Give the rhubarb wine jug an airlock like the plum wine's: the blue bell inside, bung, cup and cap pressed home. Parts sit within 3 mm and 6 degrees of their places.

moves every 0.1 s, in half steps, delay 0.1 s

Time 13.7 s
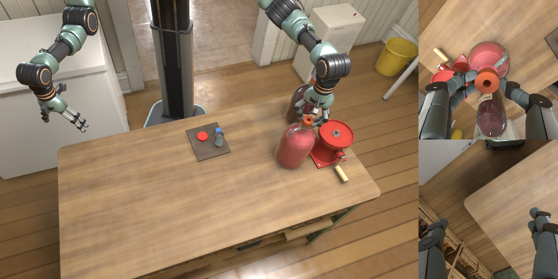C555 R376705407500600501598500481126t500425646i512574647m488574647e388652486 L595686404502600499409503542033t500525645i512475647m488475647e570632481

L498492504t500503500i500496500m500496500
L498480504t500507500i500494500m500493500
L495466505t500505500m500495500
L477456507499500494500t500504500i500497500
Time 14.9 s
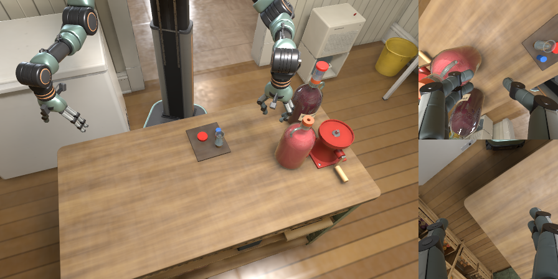C555 R376705407500600501598500481126t500425646i512574647m488574647e388652486 L561690410509600499410508542047t500532645i512469647m488468647e565644489

L414562518
L413560516500500504500
L411560516501500506500
L415560516501500506500
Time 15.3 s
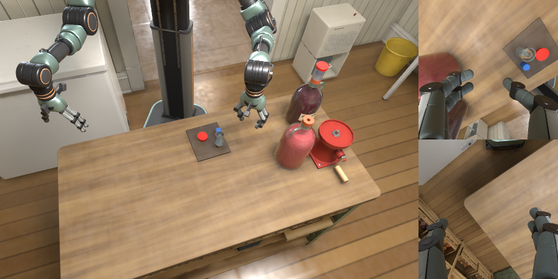C555 R376705407500600500598500481126t500425646i512574647m488574647e388652486 L542704413505600500409505542047t500532645i512469647m488468647e552657491

L416562518501500506500
L419558518501500506500
L427552515
L443540511500500504500
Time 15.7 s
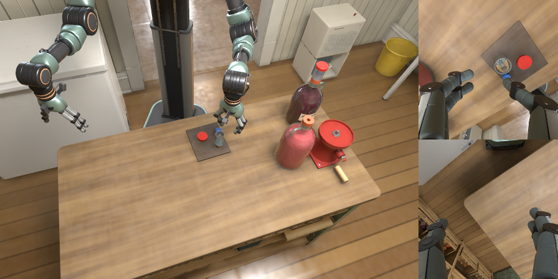C555 R376705407500600501598500481126t500425646i512574647m488574647e388652486 L525717416502600500409501542047t500532645i512469647m488468647e537666494

L461526509
L483510506
hold
L500498502
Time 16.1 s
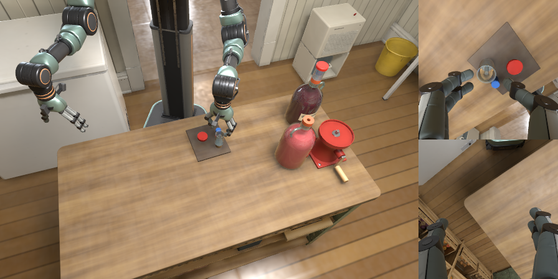C555 R376705407500600501598500481126t500425646i512574647m488574647e388652486 L520720416500600500409500542047t500532645i512469647m488468647e533668495

hold
L500500502
L500508500
L500522500498500500500
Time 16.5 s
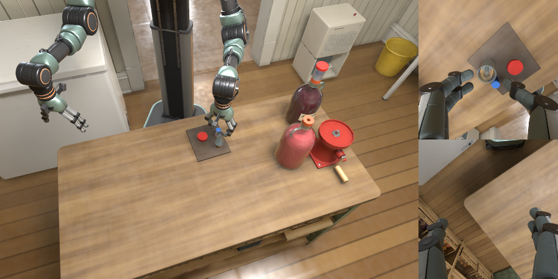C555 R376705407500600501598500481126t500425646i512574647m488574647e388652486 L520721416500600501409500542047t500532645i512469647m488468647e533668495

L498532500
L498538502t500496500i500504500m500505500
L498534502i500505500
L500524502t500496500i500505500m500506500
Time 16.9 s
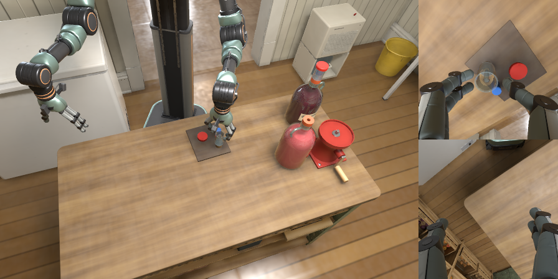C555 R376705407500600501598500481126t500425646i512574647m488574647e388652486 L520729416500600500409500542042t500530645i512471647m488471647e531669495

L500512502t500496500i500505500m500506500
Lt500496500i500505500m500506500
Lt500496500i500505500m500506500
Lt500496500i500505500m500502500
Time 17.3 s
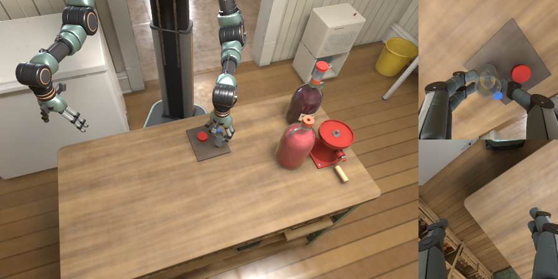C555 R376705407500600501598500481126t500425646i512574647m488574647e388652486 L520731416500600500409500542033t500526645i512476647m488477647e530669495

Lt500499500i500501500
Lt500488496i500509497m500510496
Lt500477491i500518494m500519493
Lt500473488i500521492m500522491
Lm500522492
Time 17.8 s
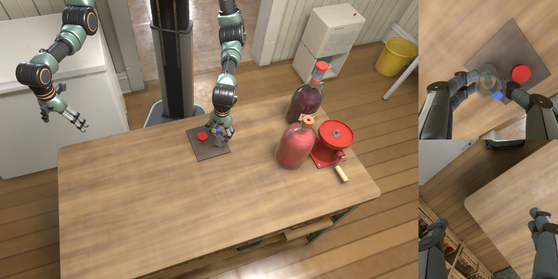C555 R376705407500600501598500481126t500425646i512574647m488574647e388652486 L520731416500600500409500542029t500524645i512478646m488478646e530669495

Lt500474489
L498496502i500521492
L498480502
L500462502
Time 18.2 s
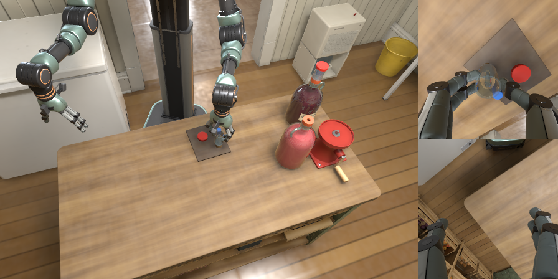C555 R376705407500600501598500481126t500425646i512574647m488574647e388652486 L520731416500600500409500542028t500524644i512478646m488478646e530669495

L504448502
L512438503
L536426500
L560422499
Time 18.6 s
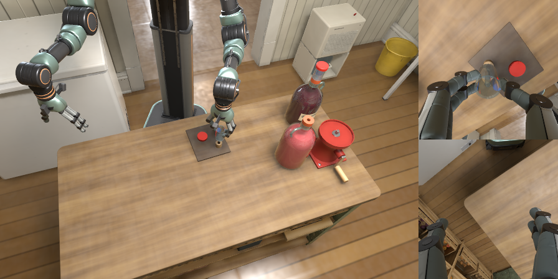C555 R376705407500600501598500481126t500425646i512574647m488574647e388652486 L522719416500600499409500542028t500524644i512479646m488478646e537666495

L578422497500500502500
L582430498
L588426498
L582428498
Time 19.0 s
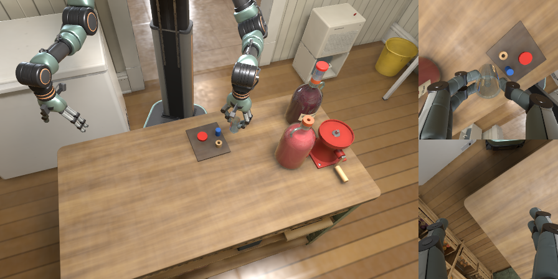C555 R376705407500600501598500481126t500425646i512574647m488574647e388652486 L539703415499600500409499542028t500524644i512479646m488478646e557654493

L582426496
L582426496502500502500
L584426498
L584428498
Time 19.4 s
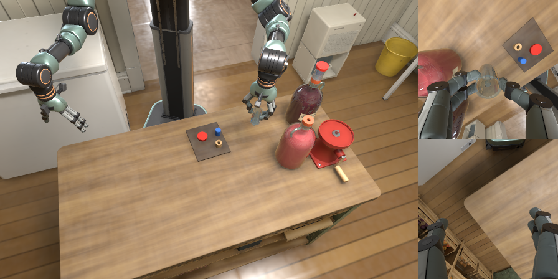C555 R376705407500600501598500481126t500425646i512574647m488574647e388652486 L557688414498600500409498542028t500524644i512479646m488478646e572637492

L584430498
L586428498500500500500t500473489i500522492m500523492
L586430496
L584436494
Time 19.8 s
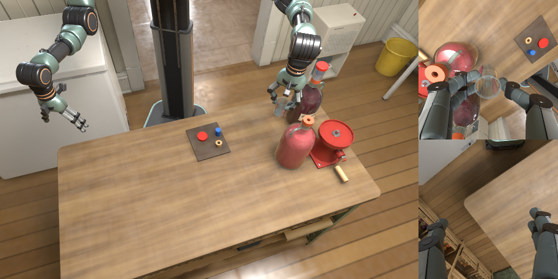C555 R376705407500600501598500481126t500425646i512574647m488574647e388652486 L575673413498600501409498542028t500524645i512479646m488478646e580622492

L588444492500500498500
L581460490500500496500t500472488i500523491m500524491
L563478491500500496500t500471487i500524490m500525490
L541490491497500494500
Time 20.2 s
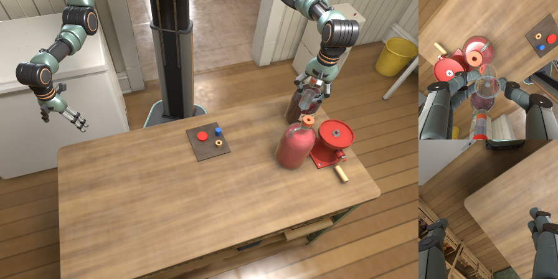C555 R376705407500600501598500481126t500425646i512574647m488574647e388652486 L594663411499600500409499542028t500523645i512479646m488478647e579619487

L518496496
L504496504
hold
hold
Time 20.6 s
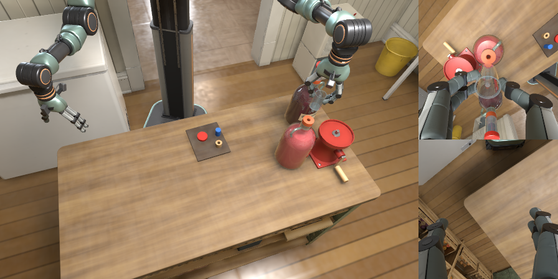C555 R376705407500600501598500481126t500425646i512574647m488574647e388652486 L598663409501600500409501542028t500523644i512479646m488478646e578620486

hold
hold
L493500493
L490502483
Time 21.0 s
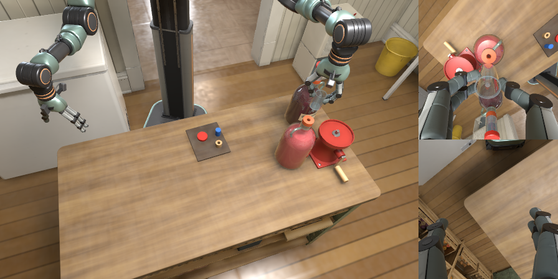C555 R376705407500600501598500481126t500425646i512574647m488574647e388652486 L598663409501600499409501542028t500523644i512479646m488478646e577620485

L485508478500500502500
L486512480500500504500
L490516487
L496516496
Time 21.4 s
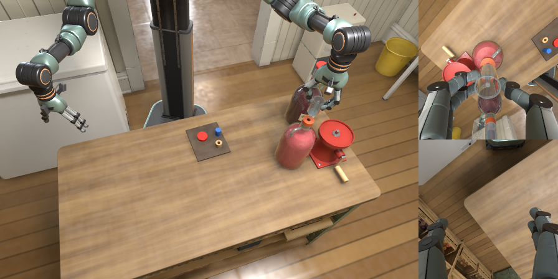C555 R376705407500600501598500481126t500425646i512574647m488574647e388652486 L596666404499600500409499542028t500523644i512479646m488478646e572624478

L498516504
L499516506
L496518504
L496516502
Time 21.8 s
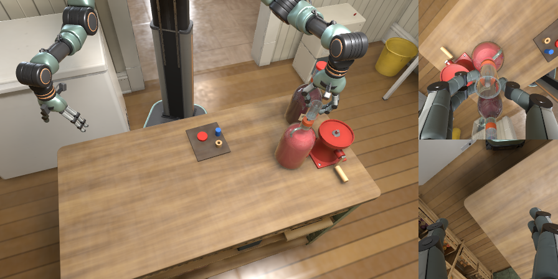C555 R376705407500600500598500481126t500425646i512574647m488574647e388652486 L596670404499600500409499542028t500523644i512479646m488478646e572626479

L496516502
L498514504
hold
L498500504
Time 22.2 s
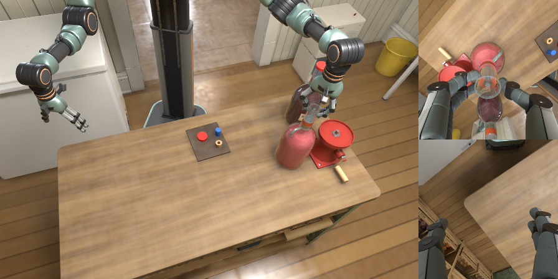C555 R376705407500600501598500481126t500425646i512574647m488574647e388652486 L596673404499600500409499542028t500523644i512479646m488478646e571627479

hold
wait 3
L498494504
hold
hold
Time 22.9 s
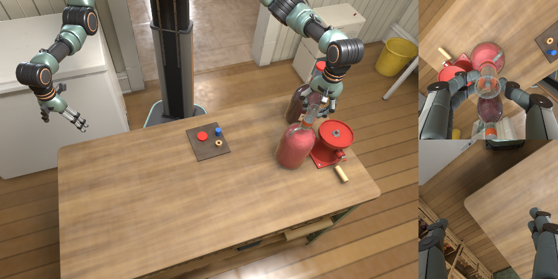C555 R376705407500600501598500481126t500425646i512574647m488574647e388652486 L596673404499600500409499542028t500523644i512479646m488478646e571627479

L496496504
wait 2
Lt500485495i500513496m500513496
L498498504500502500500t500501500i500501500m500501500
Lt500501500i500499500m500499500
L496496504498500500500t500502500i500497500m500497500
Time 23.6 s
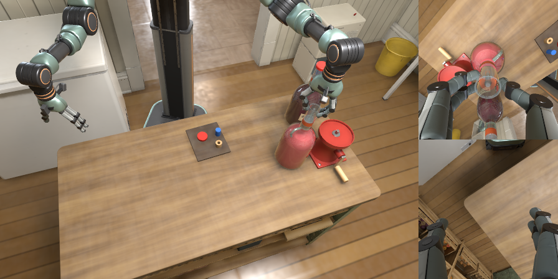C555 R376705407500600501598500481126t500425646i512574647m488574647e388652486 L596673404499600500409499542031t500526645i512478647m488478647e571627479

Lt500502500i500496500m500496500
L498500504t500508500i500490500m500490500
L500514504t500514501i500485500m500485500
L500532502502500498500t500510501i500488500m500488500
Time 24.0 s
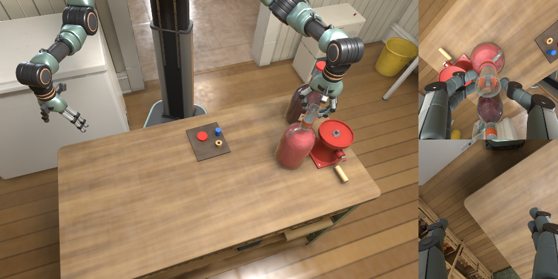C555 R376705407500600500598500481126t500425646i512574647m488574647e388652486 L596674404499600499409499542042t500530645i512471647m488471647e571627480

L498556502t500506500m500493500
L498570502
L498566504
L498550504
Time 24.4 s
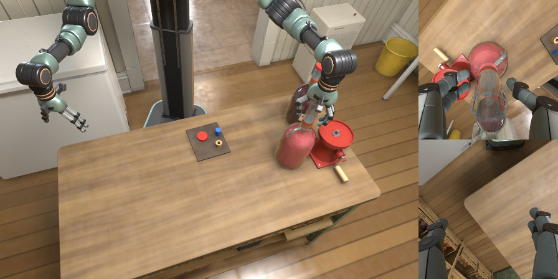C555 R376705407500600501598500481126t500425646i512574647m488574647e388652486 L596687404499600500409499542060t500539645i512462647m488462647e568632479

L498536504
L500528504
L500524502
L498526502
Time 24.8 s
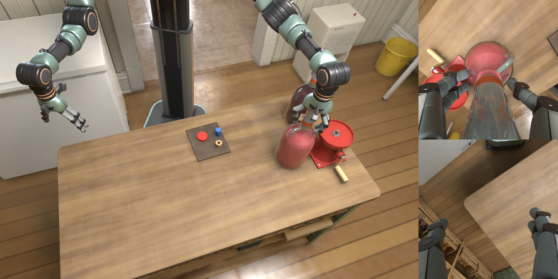C555 R376705407500600500598500481126t500425646i512574647m488574647e388652486 L596694403500600500409500542060t500539645i512462647m488462647e566633478

L500536502
L502542502
L500542502
hold
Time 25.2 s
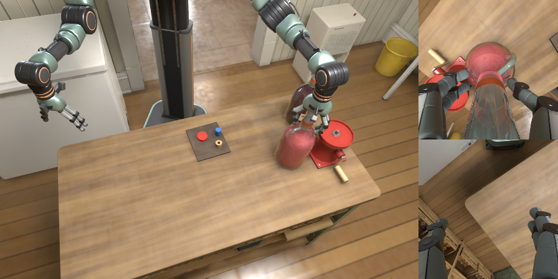C555 R375705408500600500598500481126t500425646i512574647m488574647e388652485 L596694403501600498409501542060t500539645i512462647m488462647e565633476

hold
hold
L501526506
L499510506
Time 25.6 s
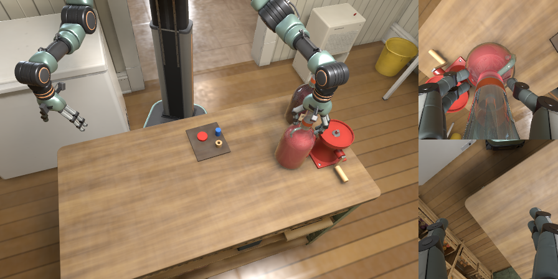C555 R375705408500600500598500481126t500425646i512574647m488574647e388652485 L596694403501600498409501542060t500539645i512462647m488462647e565634476

L498490504
L497464506
L497432506
L497408506
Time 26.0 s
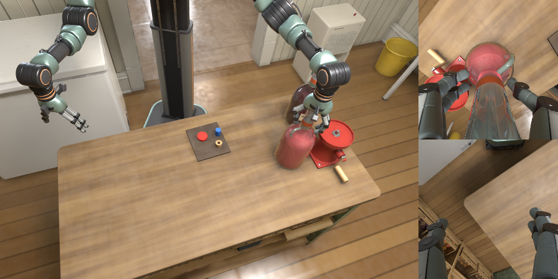C555 R377705406500600501598500481126t500425646i512574647m488574647e388652485 L596690403500600500409500542060t500539645i512462647m488462647e568632479

L495400507
L495396507
L485406510501500494500
L470418516501500490500
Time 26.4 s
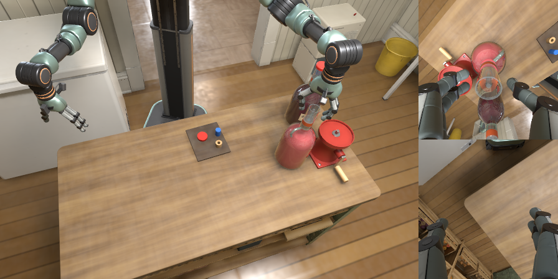C555 R376705407500600501598500481126t500425646i512574647m488574647e388652486 L595669404500600500409501542060t500539645i512462647m488462647e572625479

L441460527501500490500
L416500538501500494500
L406532543502500496500
L412548541
